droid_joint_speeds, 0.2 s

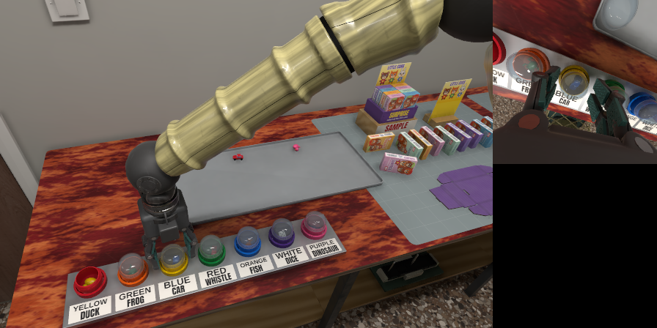R joints 129 2 48 103 -50 -51 69, 648 138 64, 0 0 -100, 3 -100 0, 61. Torso joints 507. Camera 238 147 647, 70 -29 -66, -35 -94 3

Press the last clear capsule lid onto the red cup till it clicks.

[0.03, 0.02, 0.02, -0.02, 0.03, -0.04, -0.04, 0.46, 0.001]
